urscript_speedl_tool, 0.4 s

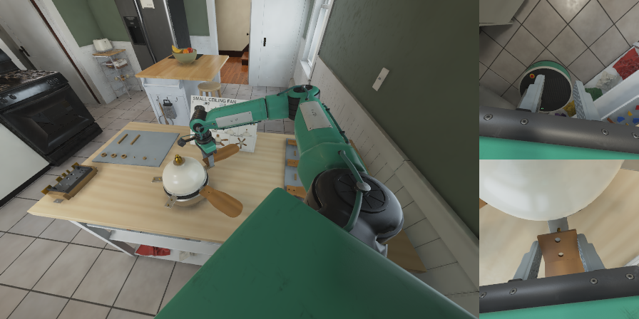R -147 539 533, 1 100 0, -62 1 79, 51. L -519 377 -356, 0 100 0, -45 0 89, 42. Base. Head -47 45. Camera 676, 0 71 71, 100 0 0

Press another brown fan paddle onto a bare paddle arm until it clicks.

speedl(in_tool([-0.002, 0.003, 0.051, 0.00, 0.00, 0.00]), a=5) # right
rq_move(161) # right
speedl(in_tool([0.000, 0.000, 0.000, 0.00, 0.00, 0.00]), a=5) # left
rq_move(158) # left
set_base([0.000, 0.000, 0.000])
set_head([0.00, 0.00])
